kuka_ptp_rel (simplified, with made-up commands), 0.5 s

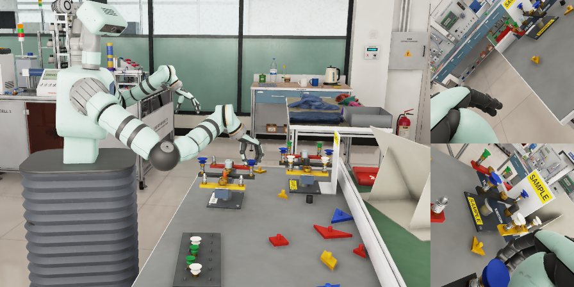R joints 49 37 -31 96 61 -93 56, 587 -168 950, 6 -6 -100, 97 25 5, 21, tips 12 21 104, 21 57 104, 5 53 104. L joints 5 63 24 122 102 -105 45, 402 411 1038, 0 0 -100, -98 17 0, 81, tips 13 10 103, 18 -89 104, 3 -90 105. Torso joints 274. Base. Camera 252 -1683 1382, 13 96 -23, 99 -13 1

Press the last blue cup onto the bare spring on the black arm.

R: PTP_REL {A1 0.58, A2 2.65, A3 1.96, A4 3.44, A5 4.51, A6 -4.08, A7 1.69}
R: GRIP(50.5)
R: SET_thumb({thumb_x 0.7, thumb_y -16.3, thumb_z 0.7})
R: SET_index({index_x -0.4, index_y 18.2, index_z 0.7})
R: SET_middle({middle_x 0.6, middle_y 20.4, middle_z 0.8})
L: PTP_REL {A1 -0.37, A2 -0.03, A3 0.35, A4 0.40, A5 0.07, A6 -0.03, A7 0.13}
